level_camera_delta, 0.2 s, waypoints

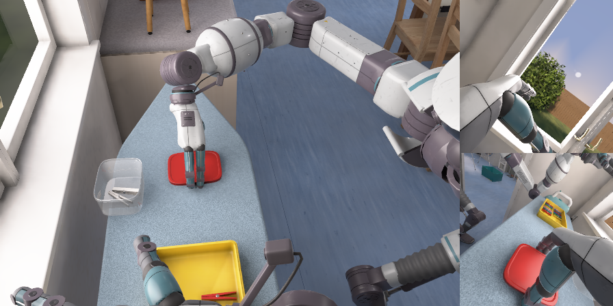R -86 773 729, -1 100 -2, 11 -2 -99, 112, tips 21 -8 153, 30 124 155, 6 125 154. L -158 427 226, -68 26 69, 73 22 64, 119, tips 21 14 152, 30 -130 154, 6 -130 154. Camera 1671, 1 71 71, 100 -1 0

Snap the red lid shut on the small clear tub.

R499426499500522500486t500511502i500494501m500496500 L499500500t500500500
